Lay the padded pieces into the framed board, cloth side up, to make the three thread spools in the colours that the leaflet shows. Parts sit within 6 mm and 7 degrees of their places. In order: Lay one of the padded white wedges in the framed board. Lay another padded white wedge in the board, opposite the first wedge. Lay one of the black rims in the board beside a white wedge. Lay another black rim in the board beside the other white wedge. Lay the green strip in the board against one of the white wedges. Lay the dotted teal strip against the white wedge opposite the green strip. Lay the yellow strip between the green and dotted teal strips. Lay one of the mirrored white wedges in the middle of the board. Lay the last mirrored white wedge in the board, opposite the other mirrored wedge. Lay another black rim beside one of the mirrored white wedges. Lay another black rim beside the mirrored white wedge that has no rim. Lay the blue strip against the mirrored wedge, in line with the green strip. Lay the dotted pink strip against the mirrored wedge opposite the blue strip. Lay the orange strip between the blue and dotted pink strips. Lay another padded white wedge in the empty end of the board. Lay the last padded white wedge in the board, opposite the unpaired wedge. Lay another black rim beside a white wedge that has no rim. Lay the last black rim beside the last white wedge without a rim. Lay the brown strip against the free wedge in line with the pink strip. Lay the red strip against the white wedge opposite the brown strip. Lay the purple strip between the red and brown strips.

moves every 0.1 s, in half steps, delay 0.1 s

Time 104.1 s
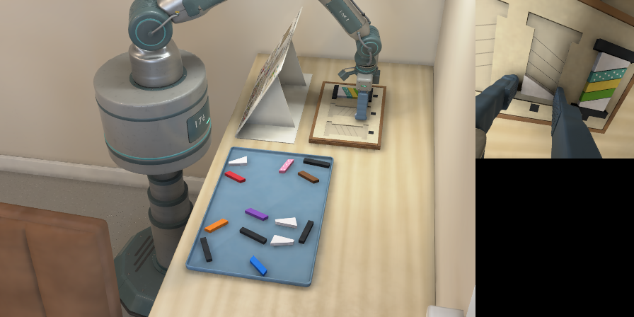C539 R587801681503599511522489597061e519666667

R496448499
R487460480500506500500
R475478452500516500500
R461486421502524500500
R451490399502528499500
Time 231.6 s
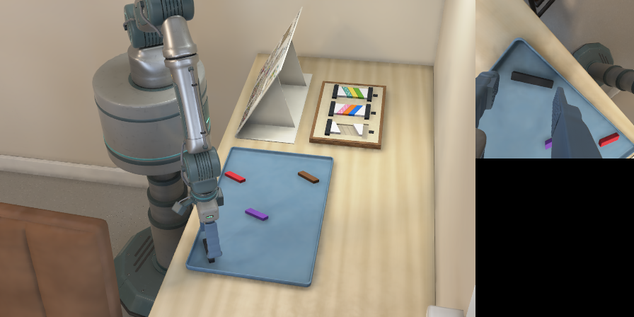C539 R465798538496599514475485596085e453649573

R499530504
R499520502
R499512502
R499510502
hold
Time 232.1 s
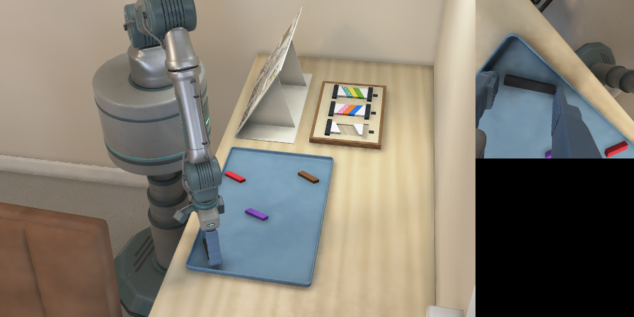C539 R465804539496599514475485596085e454654570

R499500502
hold
hold
R499496502500500500489
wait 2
R498498501
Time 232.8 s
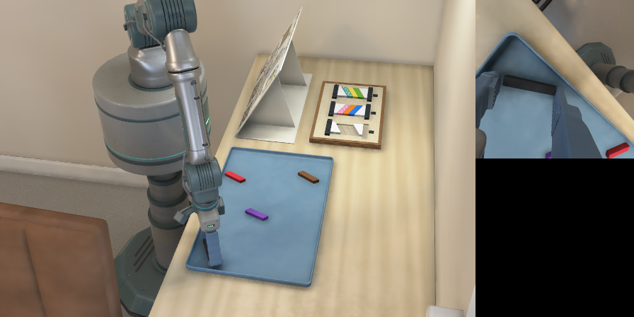C539 R465804539496599514475485596078e454654570

hold
hold
R499482502
R499456502
R506446510500494500500
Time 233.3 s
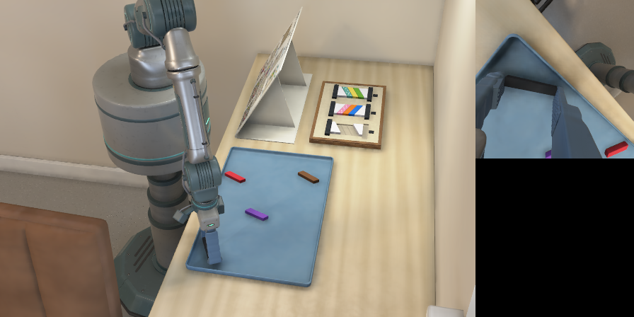C539 R465800538496599514475485596078e453651572

R517460521500484500500
R539476538500470500500
R563480558500454500500
R580486575502444501500
R587490584502440501500
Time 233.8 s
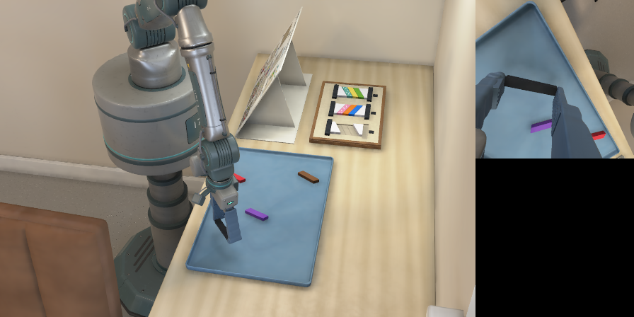C539 R478793550491599512445485582078e464644581

R588496584501440498500
R589496581500440497500
R588498582501442499500
R590498582502442499500
R589498582502440499500
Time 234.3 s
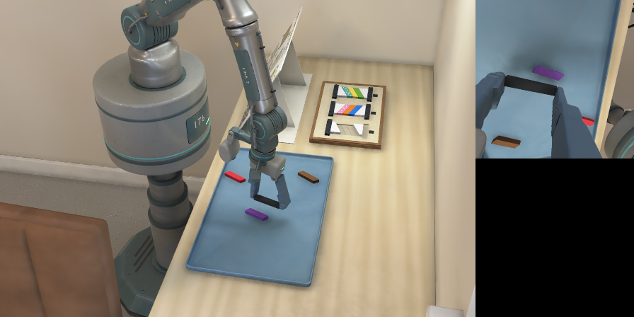C539 R503793572486599506410485540078e483642597

R591498582501440497500
R590498581501442498500
R590498581502442498500
R592496581500442498500
R593496581500440498500
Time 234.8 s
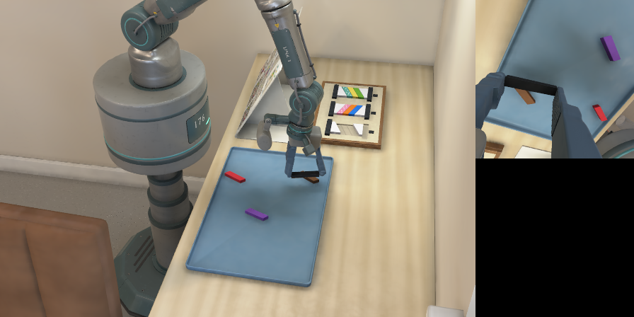C539 R528793594485599498402485485078e499644616

R591498582502440498500
R590498580502442499500
R591498579501442498500
R593498581501440498500
R593500580501440498500
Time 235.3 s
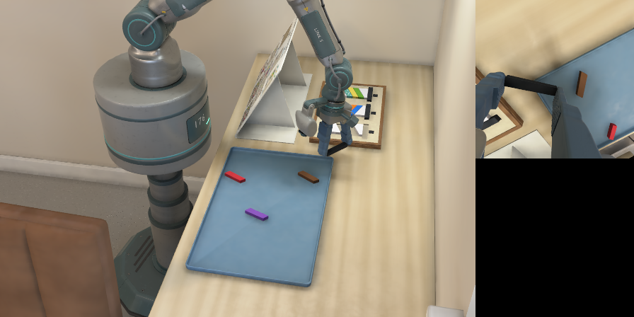C539 R553793616488599490425485435078e509649635

R592500580501442498500
R590504578501442499500
R586508576500442497500
R572514565501450497500
R550516544501462497500
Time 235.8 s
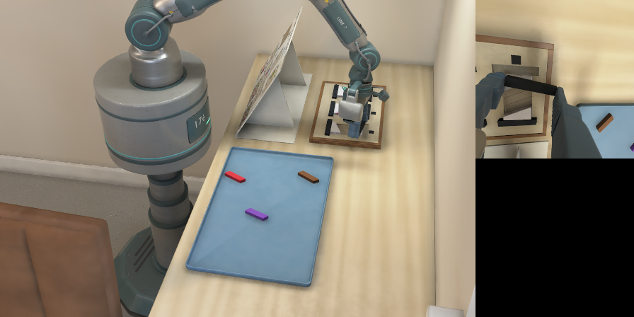C539 R577795636494599485469484406078e517659650

R527512523501478497500
R510504506501492498500
hold
hold
hold
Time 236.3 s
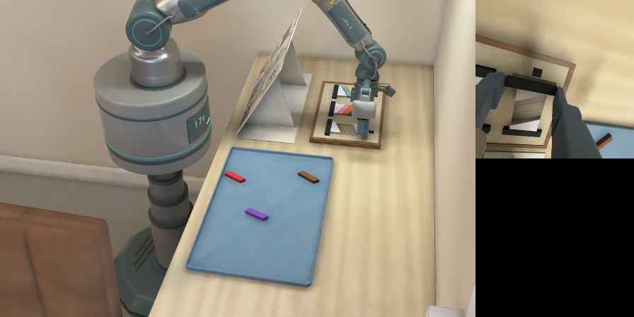C539 R580797639497599485478485404078e518662652

hold
hold
R495498497
R495498495
hold
R498496498
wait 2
R500500498
